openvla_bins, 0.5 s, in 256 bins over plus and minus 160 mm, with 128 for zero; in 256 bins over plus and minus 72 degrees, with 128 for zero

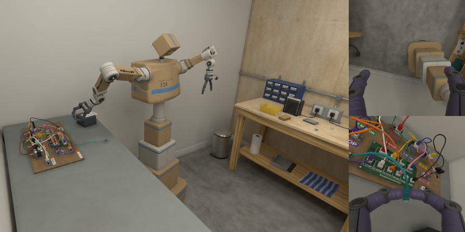R -699 14 1567, -77 63 7, -59 -76 28, 6, tips 0 -12 130, 0 11 131. L 280 -215 1928, -6 92 38, -60 27 -75, 126, tips 0 75 146, 0 -74 147. Base. Camera 814, 6 -92 -38

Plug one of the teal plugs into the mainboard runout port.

83 136 116 90 113 139 0 128 128 128 128 128 128 128 128 128 128 128 128 255 128 128 128 128 128 128 128 128 128
